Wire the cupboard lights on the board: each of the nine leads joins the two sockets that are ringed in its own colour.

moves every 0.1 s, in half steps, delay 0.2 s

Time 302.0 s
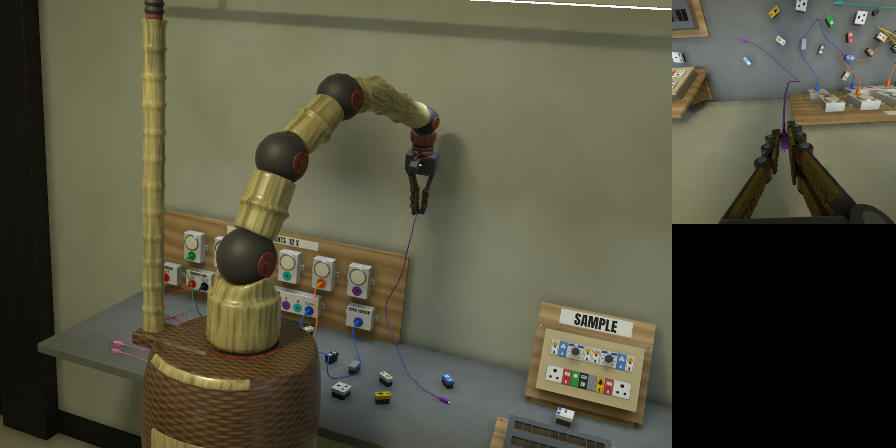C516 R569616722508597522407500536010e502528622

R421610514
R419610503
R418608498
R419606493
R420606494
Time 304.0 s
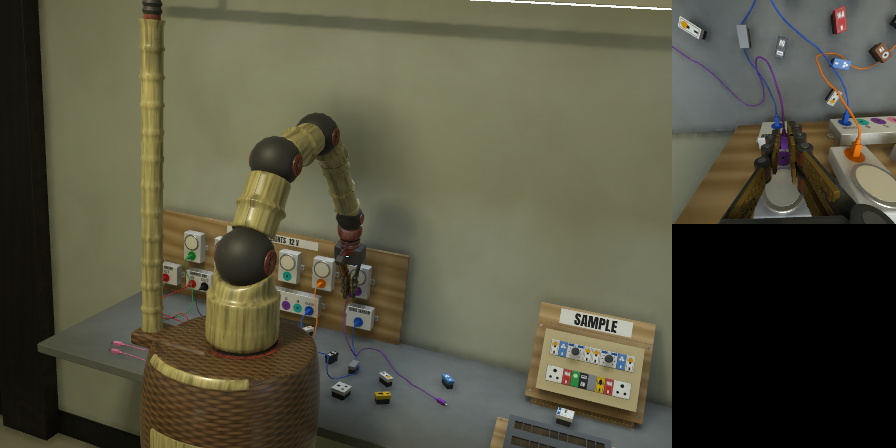C516 R524692736509597523407500536010e490554647

hold
hold
hold
hold
R500494497
hold
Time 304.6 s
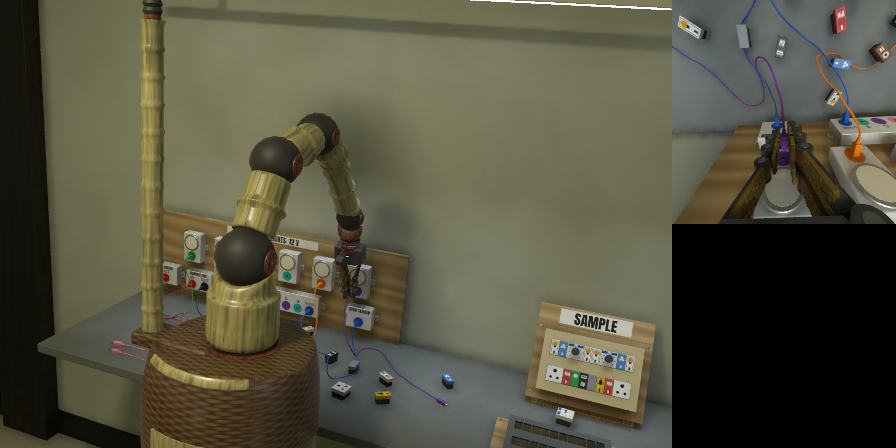C516 R524692736509597523407500536010e490554647

hold
R501496496
hold
R502496497
R508498506500498500500
R515498513
R515500513500498500500
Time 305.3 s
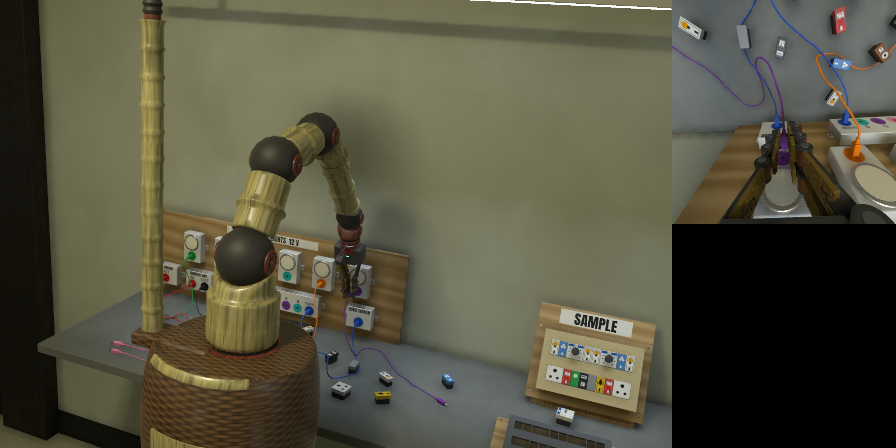C516 R524691736509597523407500536010e490553646

R509498511
R506494509
R504494508
R506494509
R507494510
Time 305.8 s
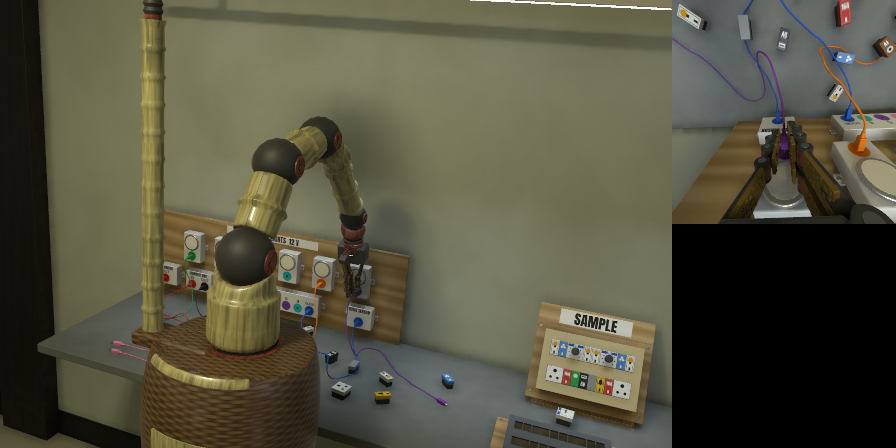C516 R527692739508597522406500535010e491556648

R508492513
R508492516
R509490519
R508490516
R510490517
